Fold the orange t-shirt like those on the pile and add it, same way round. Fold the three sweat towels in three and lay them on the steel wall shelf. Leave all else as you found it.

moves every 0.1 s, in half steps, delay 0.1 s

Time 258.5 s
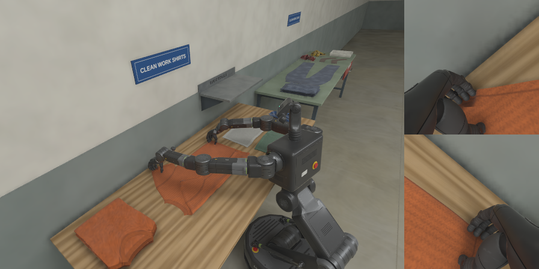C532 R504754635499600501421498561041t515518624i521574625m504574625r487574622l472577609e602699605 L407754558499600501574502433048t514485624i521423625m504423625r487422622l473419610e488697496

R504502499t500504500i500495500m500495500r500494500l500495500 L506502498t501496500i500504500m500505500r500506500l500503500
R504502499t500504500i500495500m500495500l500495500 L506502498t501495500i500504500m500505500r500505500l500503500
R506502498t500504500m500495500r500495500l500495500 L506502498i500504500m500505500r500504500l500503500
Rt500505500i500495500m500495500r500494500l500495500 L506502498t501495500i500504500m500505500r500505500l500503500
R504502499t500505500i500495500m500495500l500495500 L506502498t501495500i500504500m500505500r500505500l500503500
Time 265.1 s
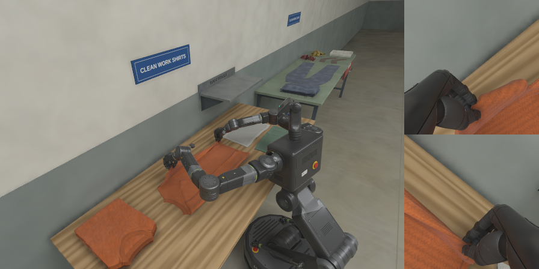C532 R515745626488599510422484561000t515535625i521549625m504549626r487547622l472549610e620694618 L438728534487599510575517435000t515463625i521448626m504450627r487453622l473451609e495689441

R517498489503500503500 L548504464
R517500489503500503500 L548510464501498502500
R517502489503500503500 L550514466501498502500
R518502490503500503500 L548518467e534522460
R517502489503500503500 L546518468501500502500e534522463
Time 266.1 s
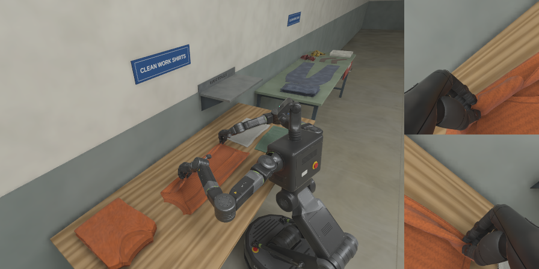C532 R522746621482597514423477560000t515535625i521549625m504549626r487547622l472549610e627696621 L460736517483598514575522438000t515463625i521448626m504450627r487453622l473451609e511698420

R513504491 L530522480
R513504491501500502500 L526524481
R512502492501500504500 L524522482500498500500
R512504492 L523522483
R512504492 L521520485500498500500
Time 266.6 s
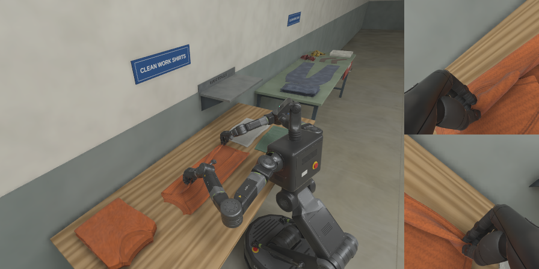C532 R525748619480597515424475560000t515536625i521549625m504549626r487547622l472549610e629697622 L466742511484598513576521439000t515463625i521448626m504450627r487453622l473451609e518700415

R510504494 L519516489500498500500
R509504495501500502500 L515514490
L510508494
L506502498
hold
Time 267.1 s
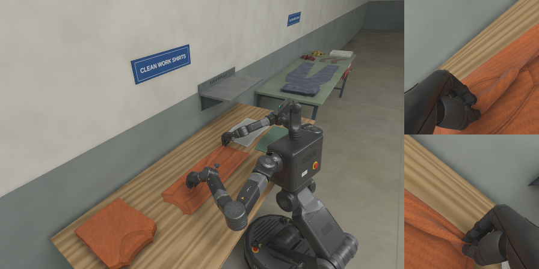C532 R527749617479597516424474559000t515536625i521549625m504549626r487547622l472549610e630698622 L470747508484598513577521440000t515463625i521448626m504450627r487453622l473451609e521701412

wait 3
L500498500
hold
hold
L503498500
hold
hold
R504498499497500497500t501511497i499496499m500498499r500503500l499502500 L501498502499500498500t501490497i500504499m500503498r500497500l499497501
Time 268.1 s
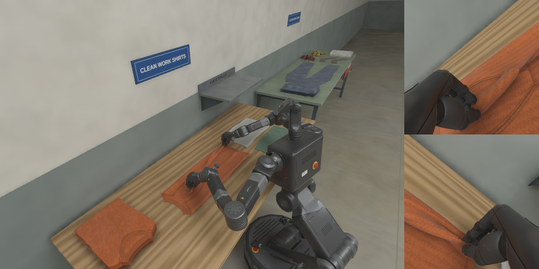C532 R527749617479597516424474560000t515536625i521549625m504549626r487547622l472549610e630698622 L470747508484598513577521440000t515463625i521448626m504450627r487453622l473451609e521701412

R503498497494500492500t500498499i500512502m499511500r500511501l498511502 L500498503496498495500t501503499i501492501m500490500r499489501l496488502
R503496497494500490500t500484499i500524501m499523500r498529502l498524501 L498496504495498494500t500517499i501479500m500473501r499473501l498473501
R504496499494500490500t500479499i500528500m500526501r499528500l500526500 L497496505494498492500t500523499i500475499m500473499r500472501l501472499
R504498499492498491500t500480499i500522497m501516499r501520499 L498496504494498492500t500520500i499484499r501482499
R502498499492500491500t500490500m501511499r502508498l501509499 L500496506494498492500i499489499m500492498r501491499l502491498
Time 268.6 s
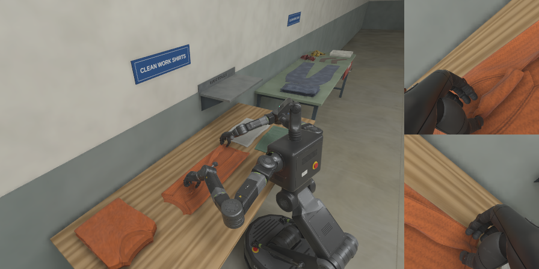C532 R528749617486598511422483561037t515520624i521572627m504572627r486574623l471573611e629696622 L469747509489599509579514440038t515480624i521427626m504426626r487427623l471424610e518700414

R502496499492500491500i500504499r501503499l502506499 L500498506494498492500r501495499l501496499
R502496499492500491500 L500498506494498492500t500501500
R503498500492500491500 L500498506494498492500
R502498499492500488500 L501496507495498491500
R502498499492500488500 L501496507494496490500
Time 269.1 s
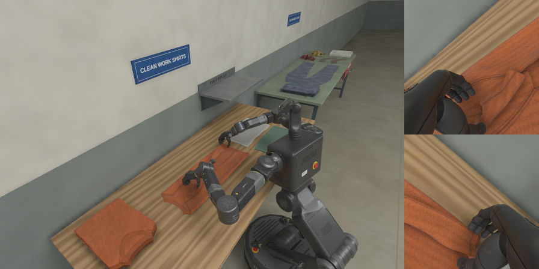C532 R528749616495600504421494561050t515514624i521579625m504580625r487579622l473581609e627694621 L469747511496600503581505441050t515486624i521420625m504421625r488420622l473418609e513698418

R502498499492500491500 L501496507492496491500
R501498502492500491500 L501498507492498491500
R500496500492500491500 L501498507492498491500
R499496498491500489500 L501500507494496490500
R500496500492500488500 L502502509494496490500
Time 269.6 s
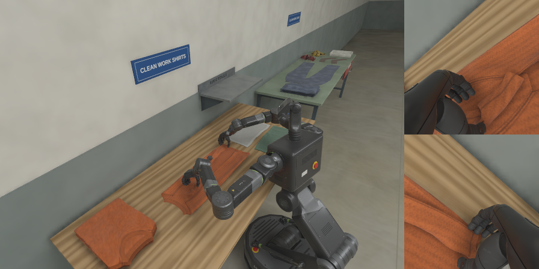C532 R528749616504600496421506561050t515514625i521579625m504580625r487579622l473581609e623693620 L469748512505600496582494443050t515486624i521420625m504421625r488420622l473418609e508696423

R500496503494500490500 L502504509494496490500
R498496501492500491500 L501504510494496490500
R498498501491500489500 L502504512492496488500
R500498500491500489500 L503504510492496488500
R503498497494500492500 L507502505494496492500
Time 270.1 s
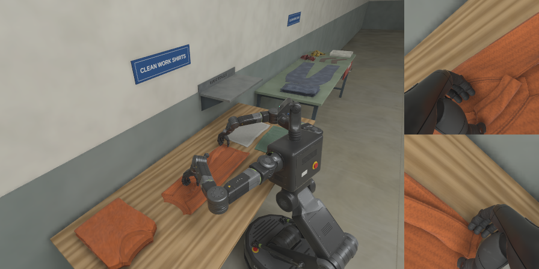C532 R527749616514598488422518560050t515514625i521579625m504580625r487579622l473581609e619692618 L469749515516598490583482447050t515486624i521420625m504421625r488420622l473418609e503694429

R509498495496500495500 L512500498496496495500
R512500490497500497500 L516496494497498497500
R514500488497500497500 L518496493497498497500
R515502490499500496500 L520496493497496497500
R515502490498500494500 L520498493498496494500
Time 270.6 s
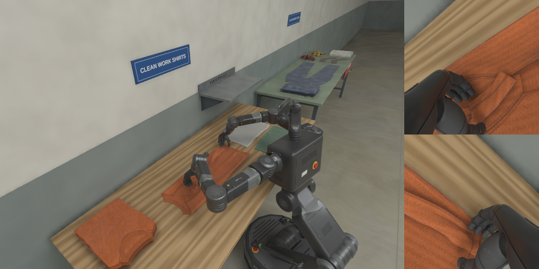C532 R529749614519597485423524560050t515514625i521579625m504580625r487579622l473581609e618692617 L472750514520597488584476450050t515486624i521420625m504421625r488420622l473418609e502694430

R518500487496500495500 L525498492498498494500
R520498486496500495500 L526498491498500494500
R524498485497500497500 L529496488496500495500
R525498484497500497500 L532496488496500495500
R525498484496500495500 L535496486496500493500
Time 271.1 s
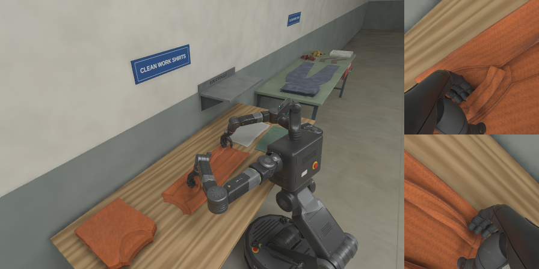C532 R534750610522596483424528559050t515514625i521580625m504580625r487579622l473581609e620692618 L479750511525596485583471452051t515486624i521420625m504421625r488420622l473418609e503694429

R526498481496500495500 L537496484496500493500
R526498481497500497500 L538498483498500494500
R528498481497500497500 L540498485498500494500
R528498481497500497500 L540496485496500495500
R528498481497500497500 L538496483496500495500
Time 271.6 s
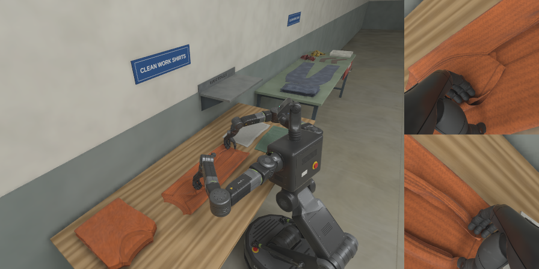C532 R540750605525595480425532558050t515514625i521580625m504580625r487579622l473581609e624692620 L488749507530594483581465453051t515486624i521420625m504421625r488420622l473418609e506695426

R524498482 L537496484e514512485
R524496482499500498500 L534494484497500497500e513512484
R523490483 L534490487499500498500e511508485
R521480485 L532482488e514504485
R520476486 L528476489e511504491
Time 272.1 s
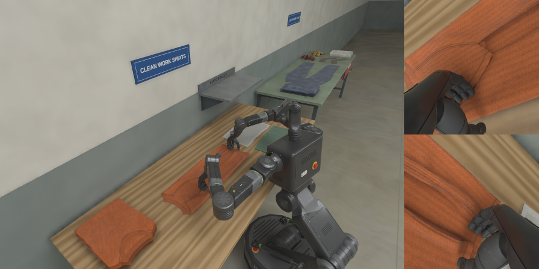C532 R546749601527594479426534558050t515514625i521580625m504580625r487579622l473581609e627691622 L497748503532593481581463454051t515486624i521420625m504421625r488420622l473418609e509697422

R516474491 L519470492e510506494
R512468495501500502500 L510466497501502502500
R509466495503500503500 L504466499503504503500
R506464495504500505500 L501462502501504504500
R505460496504500507500 L501458502502504506500
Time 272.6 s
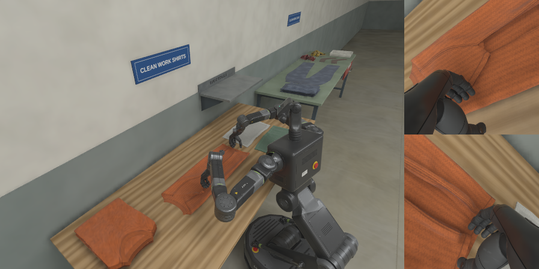C532 R549742599525595480425532558050t515514625i521580625m504580625r487579622l473581609e630687622 L500741502530594482580465452051t515486624i521420625m504421625r488420622l473418609e511698420

R506462498505500509500 L498460501504506507500
R504468499506500508500 L500466500504506505500
R504480499 L500478500503504503500
R502492499
hold
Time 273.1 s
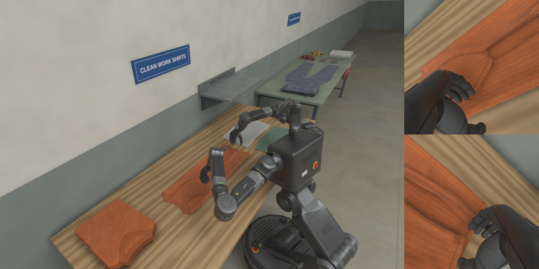C532 R549735598520597484424526560050t515514625i521580625m504580625r487579622l473581609e632683623 L499733502526595483580469448051t515486624i521420625m504421625r488420622l473418609e511698421

L503498500
hold
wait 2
R503498497498500501500
R503498495494502502500
R505500488488506502500
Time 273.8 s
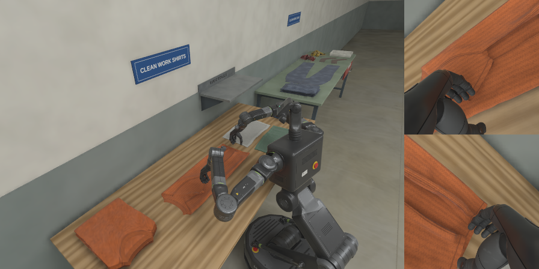C532 R549735598520597484424526559050t515514625i521580625m504580625r487579622l473581609e632683623 L499733502526595483580469448051t515486624i521420625m504421625r488420622l473418609e511698421

R507502481483510501500e504500502
R508502472477514501500e507496502
R507498468472518501500e510496502
R507496462464522501500e510498502
R511494457459526501500e514498504
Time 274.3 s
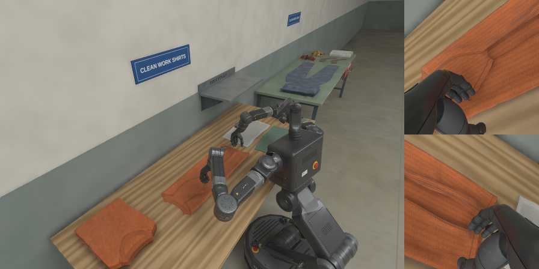C532 R550735591516592463431537562050t515514625i521580625m504580625r487579622l473581609e634683623 L499733502526595483580469448051t515486624i521420625m504421625r488420622l473418609e511698421

R511488451453532498500e518502506
R508480448449536496500e518502506
R507474447442540494500e521502506
R507468447437544491500e524502506
R504458449433550486500e526500506
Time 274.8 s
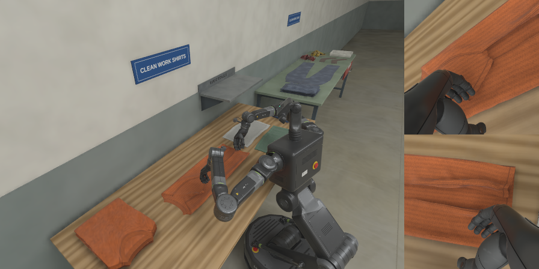C532 R551731577501569428449563559050t515514625i521580625m504580625r487579622l473581609e638684625 L499733502526595483580469448051t515486624i521420625m504421625r488420622l473418609e511698421

R502450453429554482500e526504506
R499442462427556476500e529502507
R495434470420558471500e528500505
R492430481416560466500e527500504
R488428495414560461500e534504506
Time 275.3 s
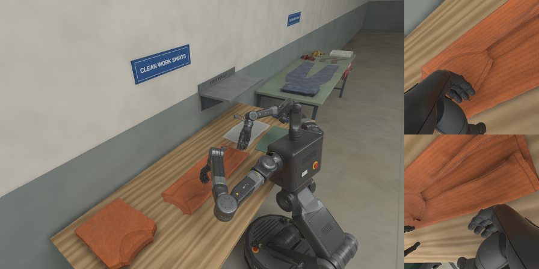C532 R548713565461510408489598515050t515514625i521579625m504580625r487579622l473581609e646684626 L499733502526595483580469448051t515486624i521420625m504421625r488420622l473418609e511698421

R487428509409560454500e532504504
R487434522405558450500e531502502
R485438534402556447500e534504503
R485444547398554442500e534506503
R486454557395552442500e537510503
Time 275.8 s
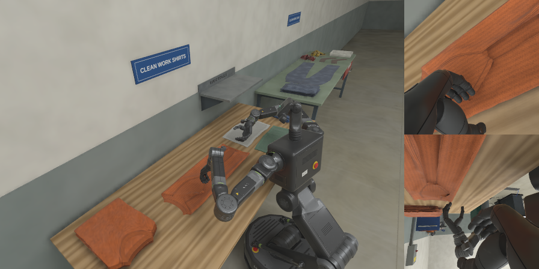C532 R542695571416475452516574435050t515514625i521579625m504580625r487579622l473582609e654684627 L499733502526595483580469448051t515486624i521420625m504421625r488420622l473418609e511698420

R487462569393552442500e538510502
R488470579391552443500e537508500
R492480589392552447500e536508499
R492492599393554452500e533510498
R498506609397558456500
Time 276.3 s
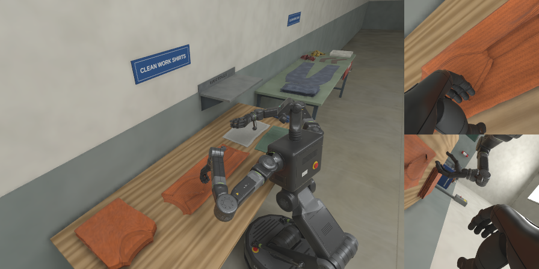C532 R538689591400502506494491401050t515514625i521579625m504580625r487579622l473582609e663685627 L499733502526595483580469448051t515486624i521420625m504421625r488420622l473418609e511698420

R505520614405560460500
R516530608419558464500
R524536596435554466500e523524499
R533542582446550467500e521522497
R540546568453544466500e519522497
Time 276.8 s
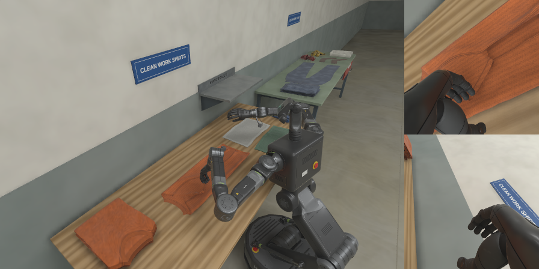C532 R542698621424556533435438456050t515514625i521579625m504580625r487579622l473582609e671689626 L499733502526595483580469448051t515486624i521420625m504421625r488420622l473418609e511698420

R545544559457540468500e516518497
R547550546460536468500e514518498
R548544535464532470500e512514498
R550542525468526472500e513512497
R550538515471522472500e513510497
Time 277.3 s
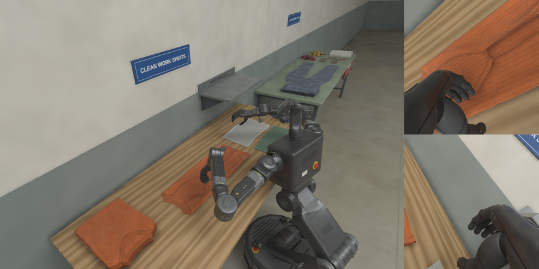C532 R555711634454585527412452503050t515514625i521579625m504580625r487579622l473582609e675694626 L499733502526595483580469448051t515486624i521420625m504421625r488420622l473418609e511698420

R549534508472520474500e509508498
R544528505476518478500e509508498
R541524502480514480500e509508498
R536518499483510483500e506504498
R529514497485508486500e504504499
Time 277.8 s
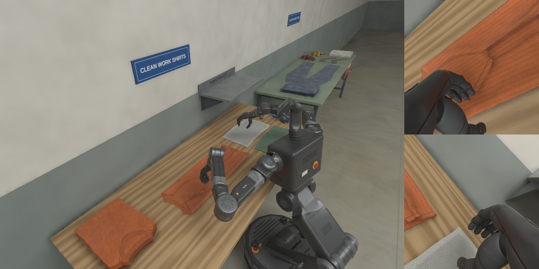C532 R567720635476596512407474526050t515514625i521579625m504580625r487579622l473582609e678696625 L499733502526595483580469448051t515486624i521420625m504421625r488420622l473418609e511698420

R523512499490506488500e503504500
R516506500494504492500
R508500501
R504498499
R502500499500500500500
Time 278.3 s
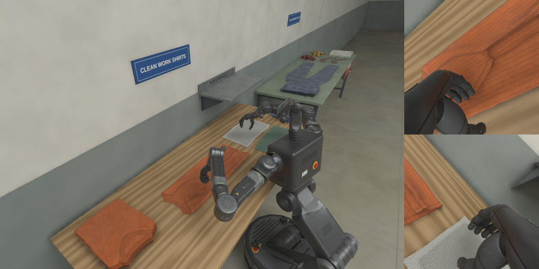C532 R571722634483598506407482531050t515514625i521579625m504580625r487579622l473582609e679697625 L499733502526595483580469448051t515486624i521420625m504421625r488420622l473418609e511698421

hold
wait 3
B500500501
B499496506
B497490516
B494484527
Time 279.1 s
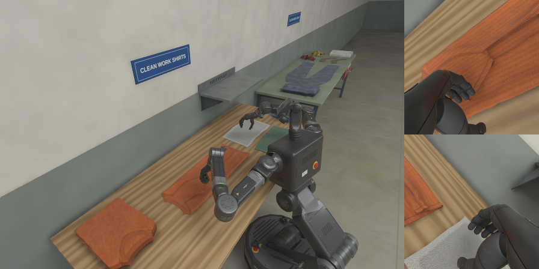C532 R570723634483598506406483530050t515514625i521579625m504580625r487579622l473582609e678697625 L499733501526595483580469449051t515486624i521420625m504421625r488420622l473418609e512698420

B492478536
B490472545
B488466554
B487461561
R503498500 B487457568
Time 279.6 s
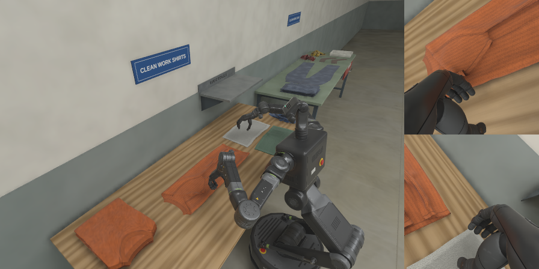C532 R565723630483598503403482517050t515514625i521579625m504580625r487579622l473582609e673697636 L513733489528595487587469461051t515486624i521420625m504421625r488420622l473418609e537698410

B486454573
B485452577
B484450580
B485449581
B485449582
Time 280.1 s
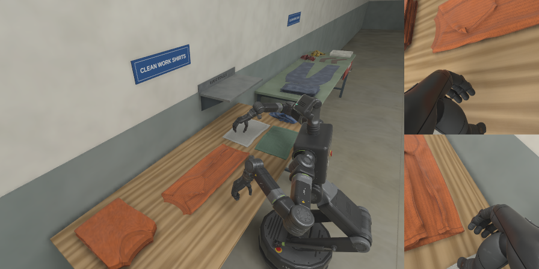C532 R557723621482598499402482493050t515514625i521579625m504580625r487579622l473582609e658697656 L541733472530595494594469483051t515486624i521420625m504421625r488420622l473418609e589698401

B485449581
B485450580
B485453575
B486456570
B487460564
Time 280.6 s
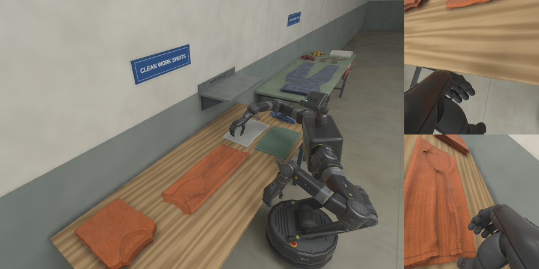C532 R550722607484598493409482462050t515514625i521579625m504580625r487579622l473582609e637697671 L583733461530595504594469514051t515486624i521420625m504421625r488420622l473418609e645698407

B488465557
B490469550
B491474542
B493480532
B495487522
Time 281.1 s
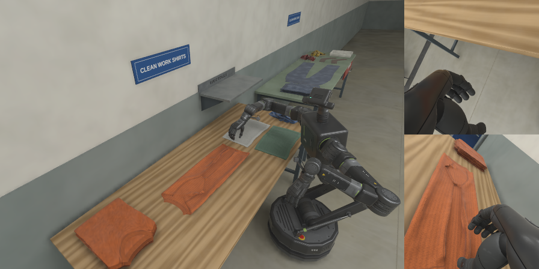C532 R548722598485598490419482444050t515514625i521579625m504580625r487579622l473582609e620697678 L610733461529595510590470533051t515486624i521420625m504421625r488420622l473418609e682698421

B498493512
hold
hold
hold
hold
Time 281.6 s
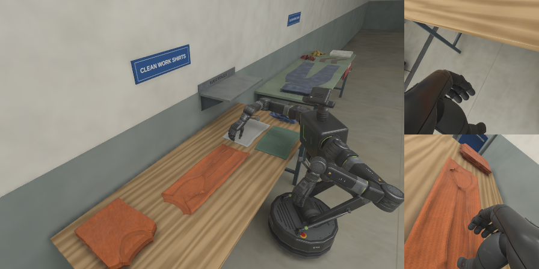C532 R547723595486598489421482441050t515514625i521579625m504580625r487579622l473582609e616697679 L615733461528595512588469536051t515486624i521420625m504421625r488420622l473418609e689698425

hold
R495498507502496499500t500498500i500502501m500502500r500503500l500503500 L493494514t500502500i500498500m500497500r500498500l500498500
R488498510503494497500t500495500i500505501m500505500r500505500l500504500 L484492521500500503500t500505500i500495500m500495500r500495500l500496501
R480500514505492496500i500504500r500505500l500504500 L478492529500500506500
R477502517505490496500l500503500 L476492531500500506500l500498500
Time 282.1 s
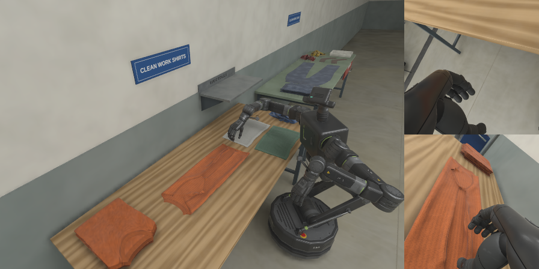C532 R547722596487599490422483439052t515513625i521581625m504581625r487581622l473583609e616697678 L614733462528595512588470536052t515487624i521419625m504420625r488419622l472417609e686697424

R477502519503488495500 L476490534500500506500l500499500
R477502519503488495500 L474490538500500506500
R476504521506488495500 L473490542500500506500
R473506521506488495500 L471490543500500506500
R473508521506488495500 L469490547500500506500
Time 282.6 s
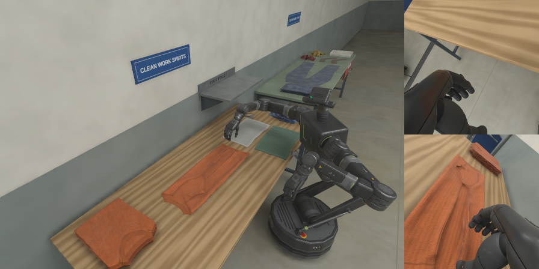C532 R540724601493599493429490431060t515509625i521584625m504584625r487585622l473587609e613697676 L606731472523597511590474536060t515491624i521416625m504416625r488415622l472413609e675692423

R474512522505490496500 L469492550500500506500
R474514522505490496500 L468492551501500507500
R474516522505490496500 L467490554501500507500
R477516519505492496500 L467492557501498507500
R479518518505494496500 L467494560499498508500e422468522
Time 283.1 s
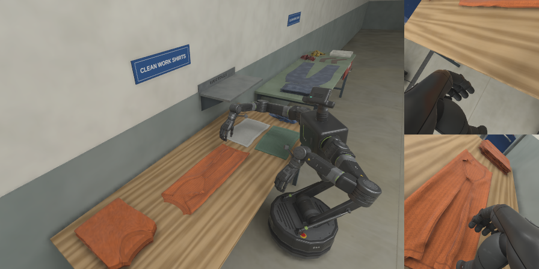C532 R533727606497600497436496424060t515509625i521584625m504584625r487585622l473587609e609698672 L597729485518598511591479536060t515491624i521415625m504416625r488415622l472413610e658687425

R479520518503494497500 L465494561499500508500
R480520517502494499500 L465492564501500507500
R483522514 L466494565501500507500
R485522513 L466494568501500507500
R486526512 L468496570501500507500e424480546
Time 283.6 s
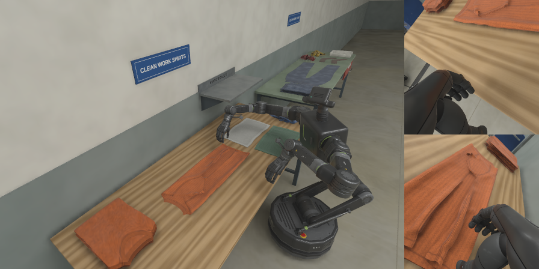C532 R527733611500600499440500420060t515509625i521584625m504584625r487585622l473587609e606699668 L588728501511599511592485537060t515491624i521415625m504416625r488415622l472413610e637680432

R489528512 L466496568501498507500e428478551
R491532508 L468498570501498507500e430480557
R492536506 L468498570501498507500e435486556
R494534505 L469498571504500507500e440492559
R497530505 L470498573504500507500e444490561
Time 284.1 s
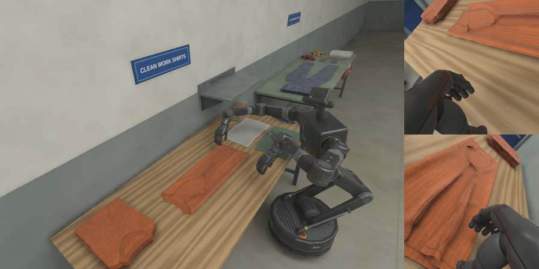C532 R524741613500600499439500420060t515509625i521584625m504584625r487585622l473587609e606703667 L579727519506599512592490538060t515491624i521415625m504416625r488415622l472413610e619675446

R500514503 L471498574504498507500
R503504500 L474502575502496506500
R502498499 L477504575502496506500
L478506576504496507500
L480508575504494507500
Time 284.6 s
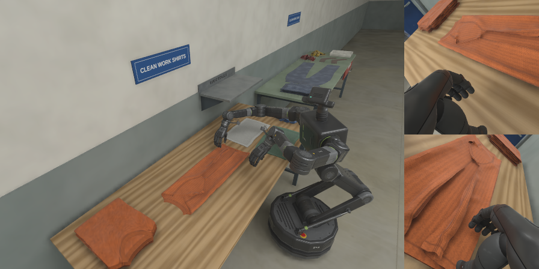C532 R523746614500600500439500420060t515509625i521584625m504584625r487585622l473587609e606705667 L572728537501599514592494539060t515491624i521415625m504416625r488415622l472413610e605673464

L483510572504494507500e466500574
L484510571504496507500
L486510570502496506500
L486512567502496506500
L486514564504496505500
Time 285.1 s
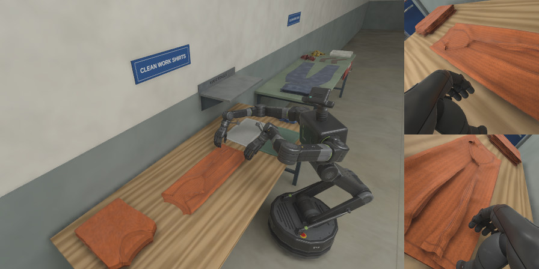C532 R523746614500600500439500420060t515509625i521584625m504584625r487585622l473587609e606705667 L566731559494598516590498544060t515491624i521415625m504416625r488415622l472413610e596674483

L487514559503496503500
L487514556503496503500e489508562
L489514552
L488514547
L488516542
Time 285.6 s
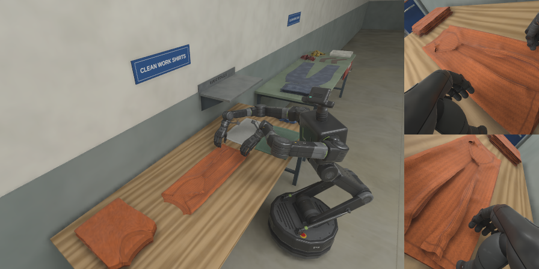C532 R523746614500600500439500420060t515509625i521584625m504584625r487585622l473587609e606705667 L562735573491598518589500547060t515491624i521415625m504416625r488415622l472413610e593677499

L487518537
L489522533
L490528532e497532534
L492530528e496546529
L494530524e498552525
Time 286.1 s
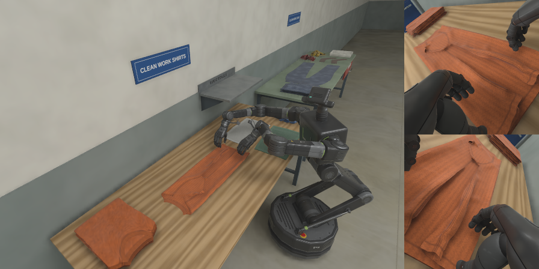C532 R523746614500600500439500420060t515509625i521584625m504584625r487585622l473587609e606705667 L559740584491598518589500546060t515491624i521415625m504416625r488415622l472413610e592682510

L496518511e499536514
hold
L503498497
hold
hold
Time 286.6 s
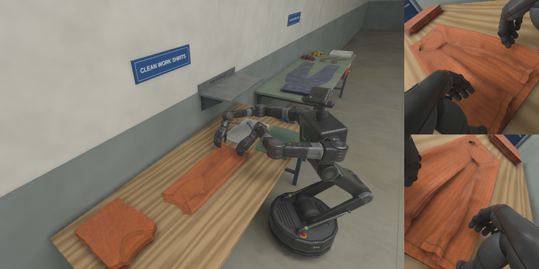C532 R523746614500600499439500420060t515509625i521584625m504584625r487585622l473587609e606705667 L557746588491598518589500546060t515491624i521415625m504416625r488415622l472413610e592689513

hold
hold
R502496496 L502498496
R503496495
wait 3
R502504499 L502504499
R502512499 L502510499e500522503
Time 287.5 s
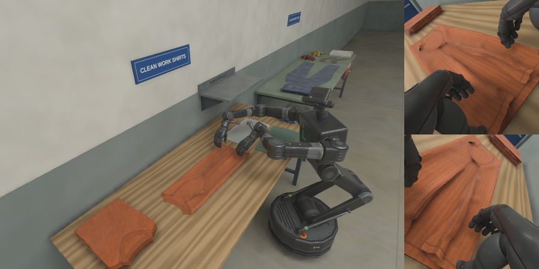C532 R523746614500600499439500420060t515509625i521584625m504584625r487585622l473587609e606705667 L557746588491598518589500546060t515491624i521415625m504416625r488415622l472413610e592690512

R500518497 L503516500498500501500e500532503
R500522497 L502520499e501534504
R500524497498500501500 L502524499e501532504
R500522497 L502522499500500503500e501530504
R500520497 L502520499e501528504
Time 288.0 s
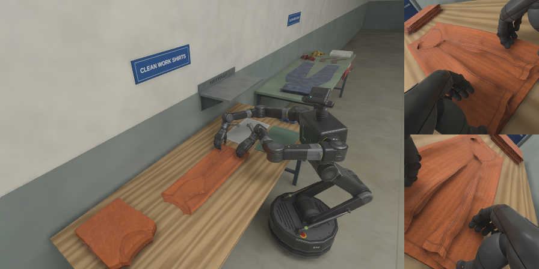C532 R523751614500600499439499420060t515509625i521584625m504584625r487585622l473587609e606707666 L557751588490598517589501546060t515491624i521415625m504416625r488415622l472413610e592696513

R500514497 L502514499498500501500e503526503
R502508499 L502506499
L502504499
Rt500501500 Lm500499500r499500500
Ri500501500
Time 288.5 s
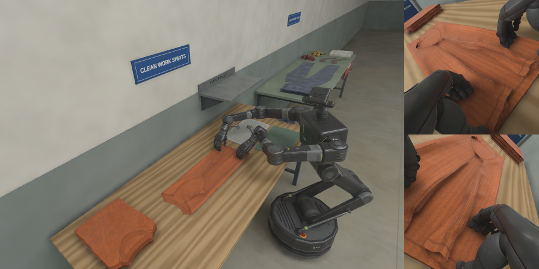C532 R523754613499600499439498421060t515508624i521584625m504584625r487585622l473587609e606708666 L557753588489598516589502546060t515491624i521415625m504416625r488415622l472413610e592701513

Rm499500500
R502504499t500505500i500495500m500495500r500495500l500495500 Lt500495500i500505500m500505500r500505500l500504500
R500504497 L499502498
R500504497i500495500m500495500r500495500 L497502497t500495500i500505500r500505500
R500504497t500505500i500495500m500495500r500495500l500496500 L497502497t500495500i500505500m500505500r500505500l500503500
R502504496t500505500i500495500m500495500r500495500l500496500 L499502496i500505500r500505500l500504500
R500504494i500495500m500495500r500495500l500496500 L499502496t500496500i500505500m500504500r500505500
